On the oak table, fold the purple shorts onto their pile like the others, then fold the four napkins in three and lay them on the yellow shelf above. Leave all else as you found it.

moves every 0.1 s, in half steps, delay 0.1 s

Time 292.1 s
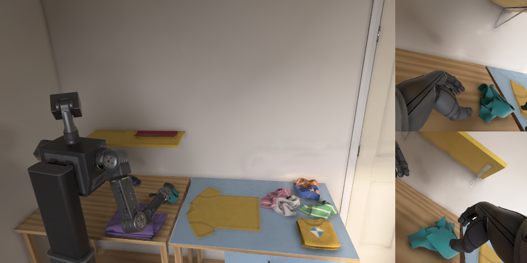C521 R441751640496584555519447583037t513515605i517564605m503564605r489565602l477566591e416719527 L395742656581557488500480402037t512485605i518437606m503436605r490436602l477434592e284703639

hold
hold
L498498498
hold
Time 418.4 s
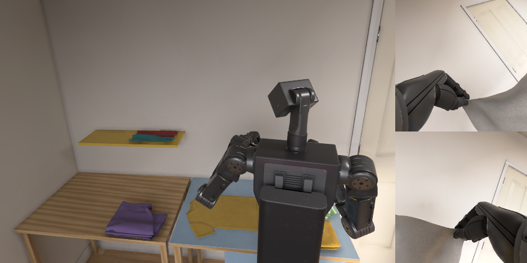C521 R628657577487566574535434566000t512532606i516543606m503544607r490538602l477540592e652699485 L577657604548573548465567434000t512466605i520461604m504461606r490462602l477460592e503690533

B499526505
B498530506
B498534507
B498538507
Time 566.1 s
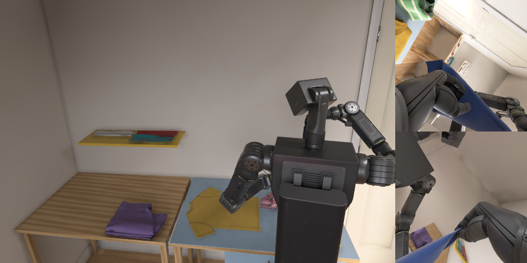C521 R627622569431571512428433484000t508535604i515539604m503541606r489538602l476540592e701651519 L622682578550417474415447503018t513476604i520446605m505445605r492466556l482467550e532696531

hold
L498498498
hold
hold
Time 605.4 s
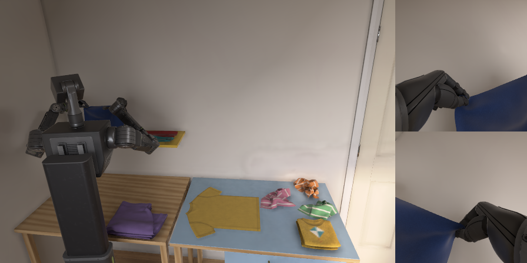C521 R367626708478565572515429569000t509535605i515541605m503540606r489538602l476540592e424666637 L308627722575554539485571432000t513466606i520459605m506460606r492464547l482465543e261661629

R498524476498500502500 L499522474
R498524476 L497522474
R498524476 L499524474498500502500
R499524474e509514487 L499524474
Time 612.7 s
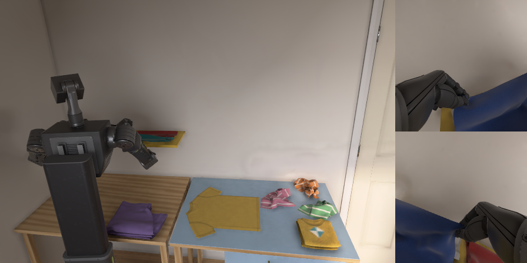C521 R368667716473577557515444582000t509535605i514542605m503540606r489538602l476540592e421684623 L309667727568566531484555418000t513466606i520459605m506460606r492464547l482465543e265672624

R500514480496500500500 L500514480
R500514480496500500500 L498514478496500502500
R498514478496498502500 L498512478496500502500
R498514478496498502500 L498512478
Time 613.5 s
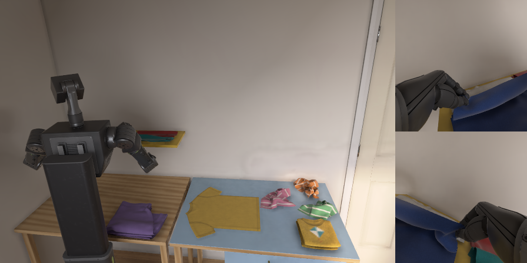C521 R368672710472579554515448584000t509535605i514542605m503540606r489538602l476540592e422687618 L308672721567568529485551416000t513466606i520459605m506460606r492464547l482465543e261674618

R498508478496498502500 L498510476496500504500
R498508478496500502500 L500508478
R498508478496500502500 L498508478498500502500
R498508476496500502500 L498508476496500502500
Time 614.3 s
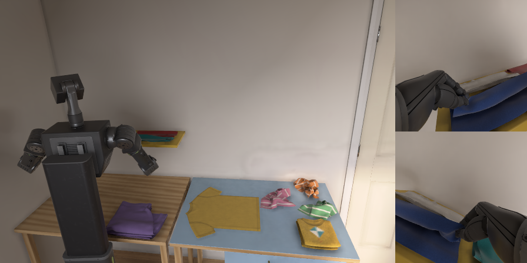C521 R366675702471582550515453587000t509535605i514542605m503540606r489538602l476540592e423690615 L307675713565571527484547413000t513466606i520459605m506460606r492464547l482465543e257676612

R500504482 L500502482498500502500
R499502486498500502500 L499500486498500502500
hold
hold
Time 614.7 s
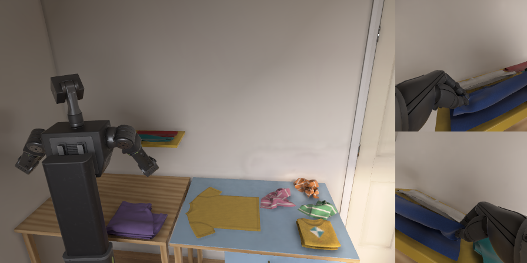C521 R366676700471583548515454588000t509535605i514542605m503540606r489538602l476540592e423690614 L306676710564572526484545412000t513466606i520459605m506460606r492464547l482465543e255676609

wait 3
L502498496
L502498496500498500500
R502494496 L502494496502498498500
R502488498502498498500 L502488498504498498500
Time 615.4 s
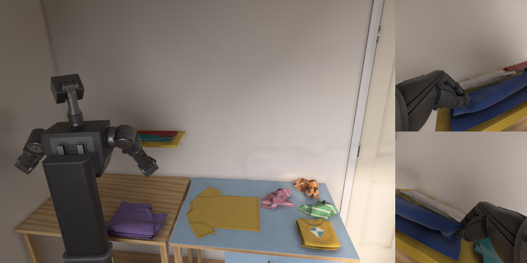C521 R366676700470583548516454588000t509535605i514542605m503540606r489538602l476540592e423691613 L306676710564572526484545412000t513466606i520459605m506460606r492464547l482465543e255676609

R502478500506498499500 L502480500506500497500
R504472502508500499500 L504474502508500497500
R504468504510500499500 L504470504508502497500e501494510
R503468506510500499500 L503468506511502495500e501492512
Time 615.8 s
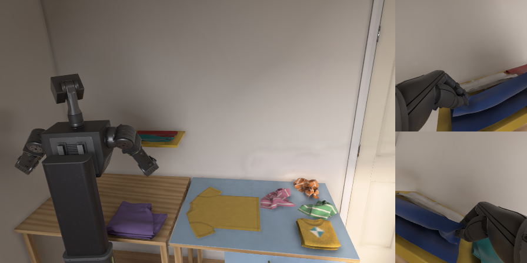C521 R366673700471582550515452587000t509535605i514542605m503540606r489538602l476540592e423690614 L306673710565570528486548414000t513466606i520459605m506460606r492464547l482465543e255676609

R503468508510500499500 L503468508511502495500e505494515
R503468510510500499500 L503468510509502495500
R505468513508500499500 L505468513508500497500
R507470515508500499500 L505468515506502497500
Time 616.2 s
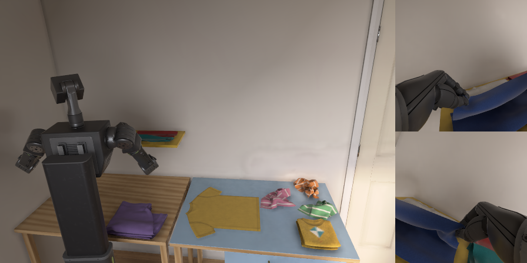C521 R366668702471579555514447584000t509535605i514542605m503540606r489538602l476540592e423689616 L306668712568567531486554417000t513466606i520459605m506460606r492464547l482465543e255675611

R507470515508500499500 L506468517506502497500
R506470517508500499500 L506470519507502495500
R506470521508502499500 L506470523506502497500
R506474523 L506472525506502497500
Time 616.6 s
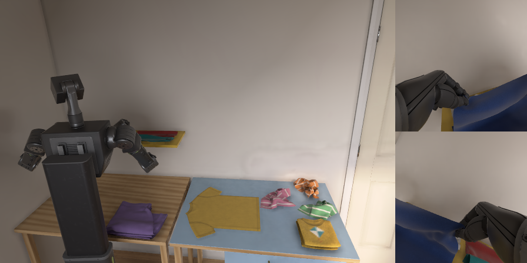C521 R366663705472577558514443581000t509535605i514542605m503540606r489538602l476540592e422686619 L307663715569564533486557419000t513466606i520459605m506460606r492464547l482465543e257674614

R508478525504502498500e502480520 L507476527506502497500
R508484525504500500500 L507484527
R508490525 L507490527
R508496525502500500500 L507496527
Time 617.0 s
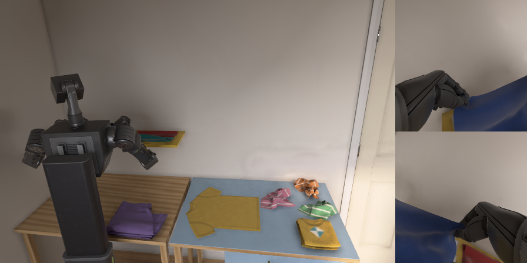C521 R367659710473575561514441579000t509535605i514542605m503540606r489538602l476540592e422683622 L308659721571561534486560421000t513466606i520459605m506460606r492464547l482465543e260672619

R507500527 L509500529
R507502531 L509502531500500500500
R509504533500502500500 L509504533
R509506531498502502500 L509506533
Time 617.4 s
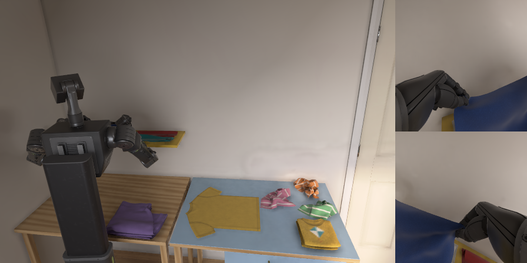C521 R368659716473574561514440579000t509535605i514542605m503540606r489538602l476540592e422682625 L309659727572561534486560421000t513466606i520459605m506460606r492464547l482465543e264670624

R509508529 L507508531498500502500
R507510527 L507510529
R508512525498500500500 L506510525498500502500
R506514523496500500500 L506512523498498502500
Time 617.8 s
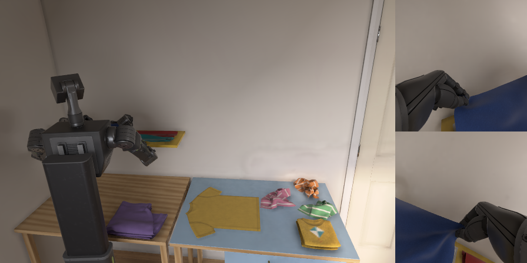C521 R369660722473575561515441579000t509535605i514542605m503540606r489538602l476540592e421680626 L310661733572562533486559421000t513466606i520459605m506460606r492464547l482465543e269668629

R506516521496500502500 L506514521496498502500
R506518521494500501500 L506518519494498503500
R506522519492500501500e501488512 L506522519492498503500
R506526517492500501500e509482515 L506526517491498505500
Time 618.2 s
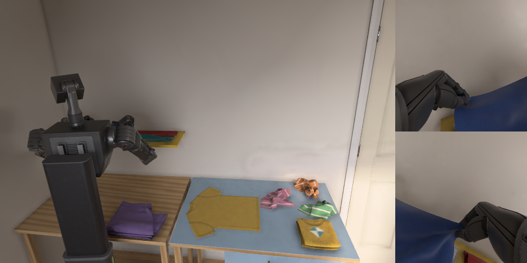C521 R370663726473576558515443581000t509535605i514542605m503540606r489538602l476540592e420679628 L311663737571563532485557419000t513466606i520459605m506460606r492464547l482465543e272666633

R507528515492500503500e513482513 L505526515491498505500
R505526513492500503500e511484513 L505526511491498505500
R505520509492500501500 L503520506493498505500
R504514504 L504514502496498504500
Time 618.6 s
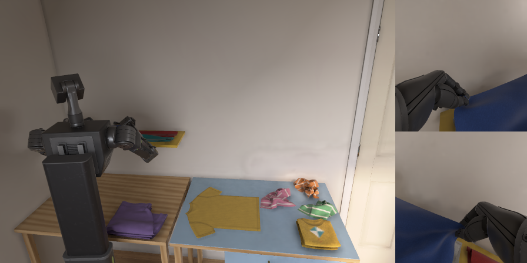C521 R371668729472579555516447584000t509535605i514542605m503540606r489538602l476540592e422676630 L311668740569566529485553416000t513466606i520459605m506460606r492464547l482465543e275663635

hold
hold
L500498496
hold
hold
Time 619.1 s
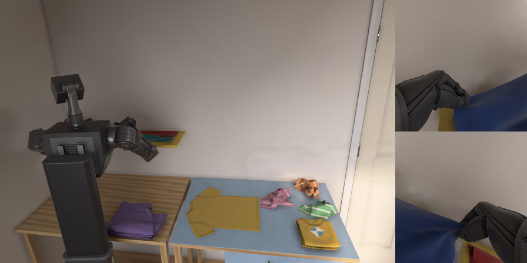C521 R371670730472580552515450585000t509535605i514542605m503540606r489538602l476540592e422676630 L311671741568568528485550415000t513466606i520459605m506460606r492464547l482465543e276663636

hold
hold
R500498496
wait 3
L500498496
hold
L501496494
R500496496 L501494492
R501492492502500502500 L501490490502502500500
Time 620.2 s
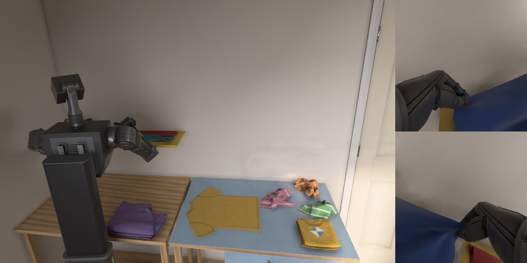C521 R371671730472580552515450585000t509535605i514542605m503540606r489538602l476540592e422676630 L311671741568568528485550415000t513466606i520459605m506460606r492464547l482465543e276663636

R499486486506500501500 L500486484506502501500
R500482482508500501500 L500482480508500499500
R498480478510500499500 L498482476510500497500
R497480474512500499500 L497480472512500497500
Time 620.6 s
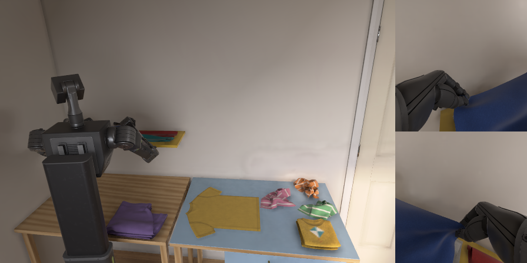C521 R370668728472579555516447583000t509535605i514542605m503540606r489538602l476540592e423676630 L311668739568567530484553417000t513466606i520459605m506460606r492464547l482465543e274665634

R497484472512500497500 L497482470512500497500
R497484472510500497500 L497482470510500497500
R497486472510498499500 L497484470510500497500
R497488470510500499500 L497488470510500499500
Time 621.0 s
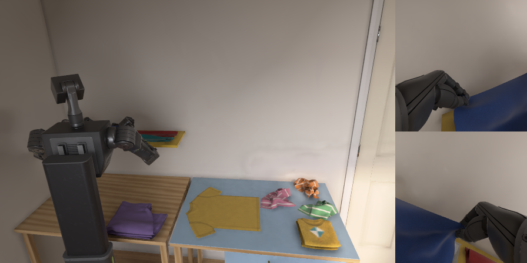C521 R370666725473575560515442580000t509535605i514542605m503540606r489538602l476540592e424679627 L310666735569564534485558420000t513466606i520459605m506460606r492464547l482465543e271669630

R495488469510500499500 L497488468510500499500
R495490467508500499500 L497488468510500499500
R495490467508500499500 L497490466508502497500
R497494466508500499500 L497492466508502497500
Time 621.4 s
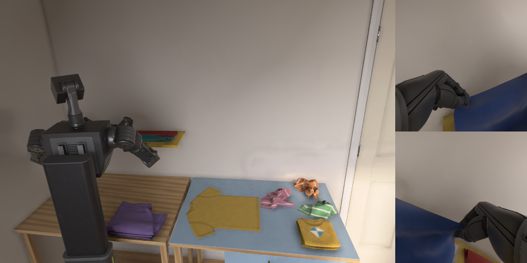C521 R369663719473572564514437576000t509535605i515541605m503540606r489538602l476540592e424682624 L309663730569561539486564424000t513466606i520459605m506460606r492464547l482465543e268672625

R497496468508500499500 L497494466508502499500
R495498467508500499500 L497496468508500499500e484512474
R495500467508500499500 L497500468506500499500
R495502467508500499500 L495502465506500499500
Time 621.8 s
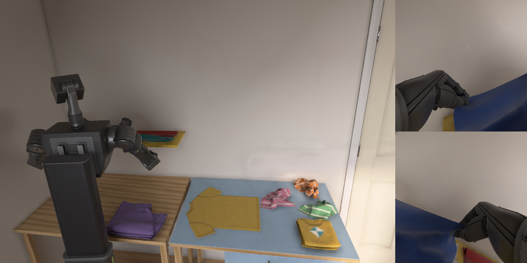C521 R368663714474569568514433573000t509535605i515541605m503540606r489538602l476540592e425684621 L308663724570558541487568427000t513466606i520459605m506460606r492464547l482465543e265676620

R495508467506500499500e508512481 L495506465506500499500
R495508467504500498500 L497508468506502499500
R497510468504500498500 L499510470
R497510470 L499510470
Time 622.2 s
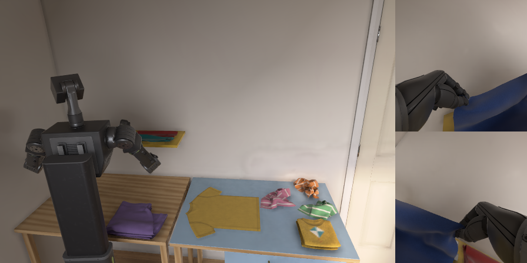C521 R367664709475566570513430571000t509535605i515541605m503540606r489538602l476540592e426687617 L307664720570557543487570430000t513466606i520459605m506460606r492464547l482465543e262678615

R497512472 L497512470502500500500
R497514472 L497514472
R497516472 L497516472
R499520474 L499516474
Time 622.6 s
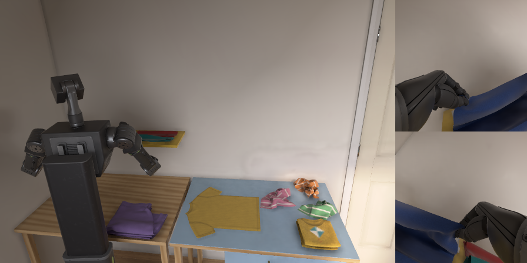C521 R366666704475566571513430570000t509535605i515541605m503540606r489538602l476540592e426689614 L306666714570556544487571430000t513466606i520459605m506460606r492464547l482465543e261681610

R498520476 L498520476
R498522478 L498520478
R498522480498500502500 L498522480498500500500
R498522482496500502500 L500522480494500501500
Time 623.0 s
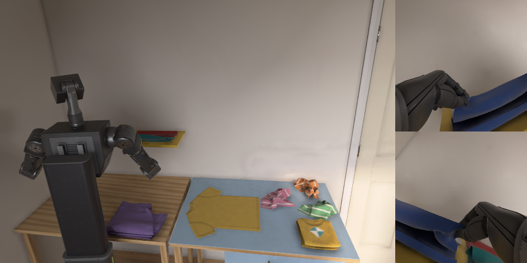C521 R365670700475566571513430570000t509535605i515541605m503540606r489538602l476540592e426692609 L306670710570556544487571430000t513466606i520459605m506460606r492464547l482465543e260683606

R500522482492500501500 L500522482492500501500
R500522484492500501500 L500522484492500503500
R501518488492500501500 L499518488492502501500
R501514492494500501500 L501512492494502501500
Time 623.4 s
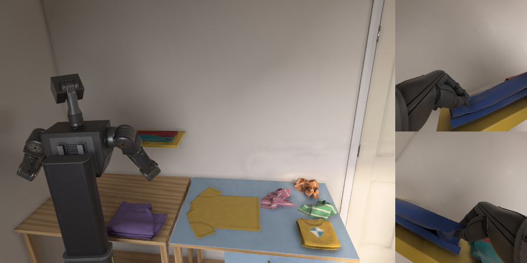C521 R365674697474568569514432572000t509535605i515541605m503540606r489538602l476540592e426694607 L305674708570558542487568428000t513466606i520459605m506460606r492464547l482465543e259683603

hold
L502502496
hold
hold
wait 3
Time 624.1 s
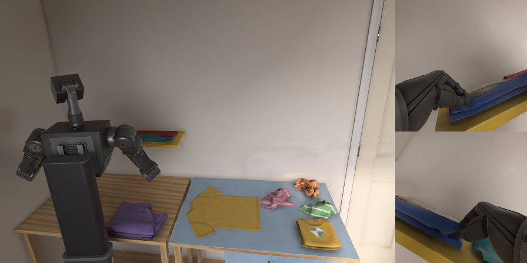C521 R365676696474570567514435574000t509535605i515541605m503540606r489538602l476540592e426694606 L305676707570560539486566426000t513466606i520459605m506460606r492464547l482465543e258683602

R502500496502498500500 L502500496502498500500
R503502494 L503500494504496500500
R501502490506498499500 L503500488506496501500
R501502488508498499500 L502500484508494501500
R499502488510496497500 L500500482510494501500
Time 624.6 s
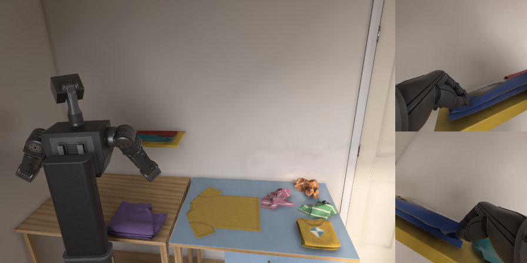C521 R365676696474569567513433573000t509535605i515541605m503540606r489538602l476540592e427694605 L305676707569559542487567427000t513466606i520459605m506460606r492464547l482465543e258684601

R499504488510496497500 L500502480512494499500
R499504488510496499500e511504489 L502502482512496499500
R501504488510498499500e509504489 L502504482510496501500
R501502490508498499500 L501502486508496501500
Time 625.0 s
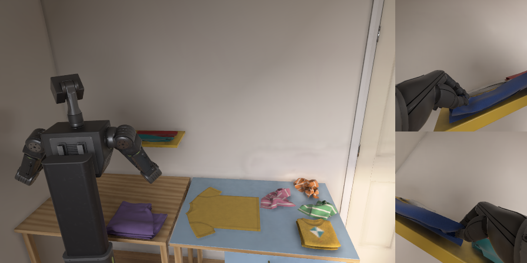C521 R364677694473565571511429570000t509535605i515541605m503540606r489538602l476540592e428695603 L305677704568556548490572431000t513466606i520459605m506460606r492464547l482465543e259687597

R501502492506498499500 L501500488506498501500
hold
hold
hold
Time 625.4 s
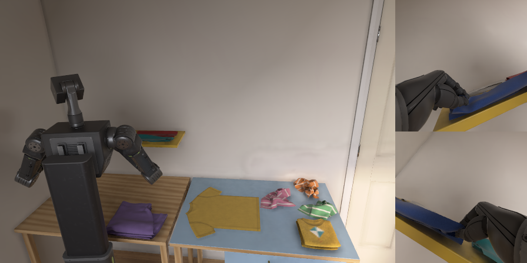C521 R364677693473562573509426567000t509535605i515541605m503540606r489538602l476540592e429696601 L305677702567554551490574434000t513466606i520459605m506460606r492464547l482465543e260688594

hold
R502498498
L502498498
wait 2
R502498500502502500500 L502498500
R504496502 L504498502
R504496504 L503496506
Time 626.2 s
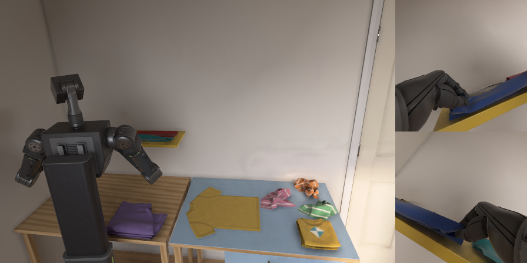C521 R364677694473562574510426566000t509535605i515541605m503540606r489538602l476540592e429696601 L305677703567554551490574434000t513466606i520459605m506460606r492464547l482465543e260688594

R503494506502502500500 L505494511502502500500
R503494508 L505494513
R505494511 L505494515
R505496513500502500500 L505494515
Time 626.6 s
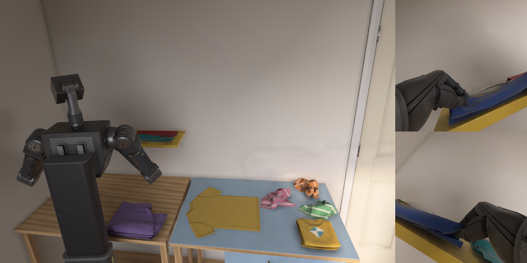C521 R365676695474562574510425566000t509535605i515541605m503540606r489538602l476540592e428696602 L305676704567554551490575434000t513466606i520459605m506460606r492464547l482465543e261688597

R505496513 L505496515500502500500
R503498512 L505496515
R503498510500502502500 L505498515
R503498510 L505496515
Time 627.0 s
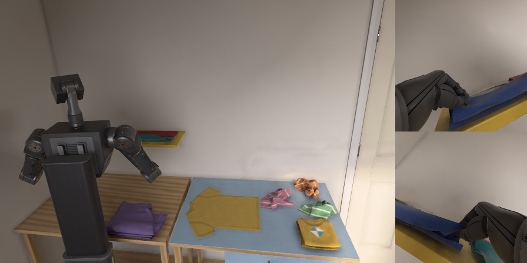C521 R365676698474562574511425566000t509535605i515541605m503540606r489538602l476540592e428695604 L306676708568554550489575434000t513466606i520459605m506460606r492464547l482465543e262688600

R505498511 L505498513
R505498509 L503498508
R504498504 L501498506
hold
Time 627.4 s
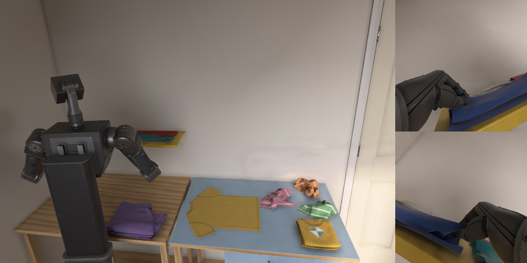C521 R366676700474562574512426566000t509535605i515541605m503540606r489538602l476540592e427695605 L306676711568554550489575434000t513466606i520459605m506460606r492464547l482465543e264687602

hold
hold
R502492498498500498500 L502492496498502500500
R502488498 L502486496496504500500
R502478500494500499500 L502478498492506499500
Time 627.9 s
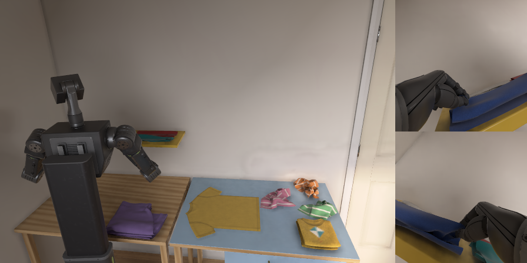C521 R366676700475562574512426566000t509535605i515541605m503540606r489538602l476540592e427694605 L306676711568554550489574434000t513466606i520459605m506460606r492464547l482465543e264687603

R502472502492500501500 L502472502490506497500
R502464502490500503500 L502466504488506497500
R504462504490500503500 L499464506488506497500
R503464506490500501500 L501464506488504497500
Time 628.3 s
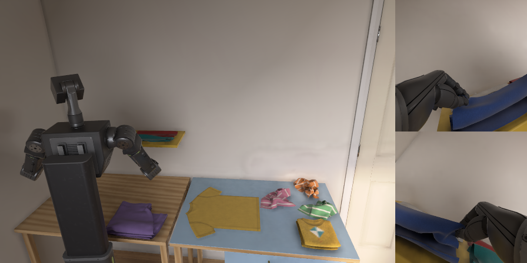C521 R366671701475565571512429569000t509535605i515541605m503540606r489538602l476540592e427692609 L306672711570556544488571430000t513466606i520459605m506460606r492464547l482465543e261684606

R505466509490500501500 L503466508490504497500
R505468511492500501500e499476534 L503466512492504497500
R507468515492502501500e499476534 L504466517492504499500
R506468521494502501500 L506468523494502499500
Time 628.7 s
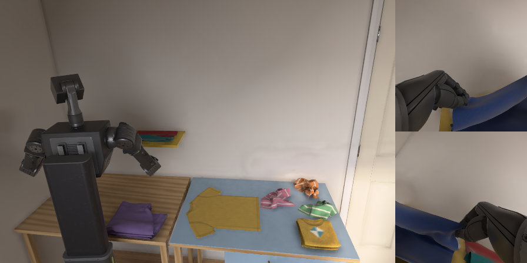C521 R366666703474569567512433573000t509535605i515541605m503540606r489538602l476540592e426689614 L306666713573557538487566426000t513466606i520459605m506460606r492464547l482465543e259680610

R508470525494502501500 L507470527494502499500
R507474527496500502500 L507474529494502499500
R507478529496500502500 L509478531494502499500
R507484529496500502500 L509486531494502499500
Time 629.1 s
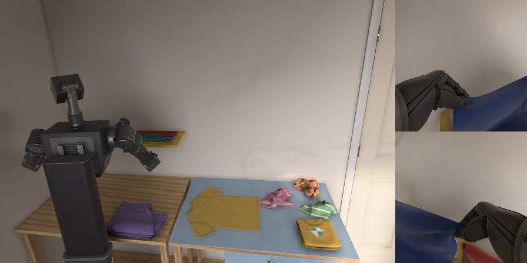C521 R367661707474572565514436576000t509535605i515541605m503540606r489538602l476540592e425685620 L307661718574558535486563424000t513466606i520459605m506460606r492464547l482465543e260675616

R509490529494502501500 L509490531496502500500
R509496531 L509496531496502500500
R509500531496500502500 L507500533496502500500
R509504533496500502500 L509504533494500499500
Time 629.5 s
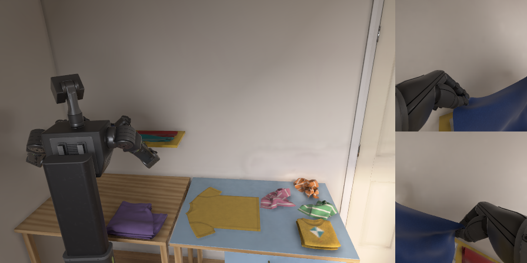C521 R368659713474574562514439578000t509535605i515541605m503540606r489538602l476540592e424682624 L309659724575559532485561422000t513466606i520459605m506460606r492464547l482465543e264672623

R509506533494500501500 L509504535494500501500
R509506533494502501500 L509506533494500501500
R509508531494502501500 L507508533494500501500
R507508529494502501500 L507510531494500501500
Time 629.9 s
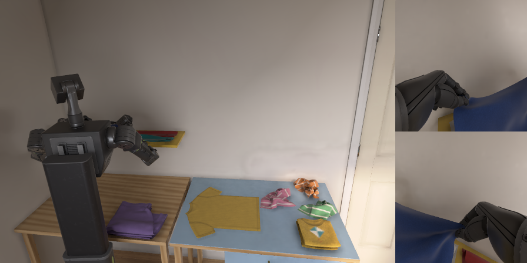C521 R369660719473576560515442580000t509535605i514542605m503540606r489538602l476540592e423679627 L310660731575560529484558420000t513466606i520459605m506460606r492464547l482465543e268669628

R507510527494500501500 L507510529494500501500
R508514525492500501500 L508512525492500501500
R508516523492500501500 L508516523492500503500
R508520521492502503500e497484514 L508520523492500503500
